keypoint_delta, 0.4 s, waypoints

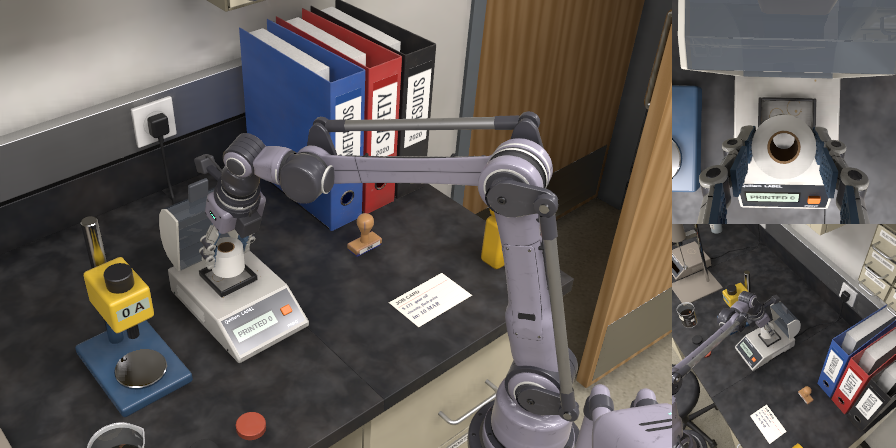R -177 842 1021, -21 94 27, 78 0 62, 53. Camera 1881, 0 61 79, 100 0 0

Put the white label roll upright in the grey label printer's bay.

R496511507508500507491500494
